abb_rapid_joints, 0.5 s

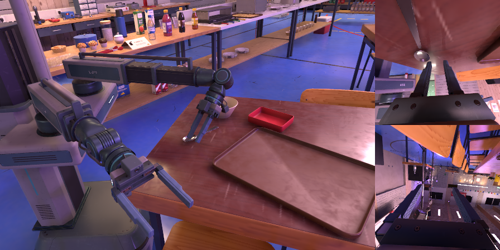R joints 49 2 11 0 -10 1, 476 -660 911, 64 -74 -18, 76 66 0, 80. L joints -23 116 144 41 -106 -108, 535 -204 781, -51 -47 -72, 68 -73 0, 30. Torso joints 465. Camera 526 -982 1276, -1 87 -49, 100 -2 -6
T_ROB_R: MoveAbsJ [49.0,2.5,11.4,-0.5,-10.1,0.5], vmax, fine, tool0;
T_ROB_R: g_MoveTo 80.0;
T_ROB_L: MoveAbsJ [-23.5,116.1,143.9,41.0,-106.3,-107.6], vmax, fine, tool0;
T_ROB_L: g_MoveTo 30.0;
Set_torso [465.0];

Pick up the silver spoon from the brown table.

T_ROB_L: MoveAbsJ [-19.7,122.5,149.8,38.6,-112.0,-115.0], vmax, fine, tool0;
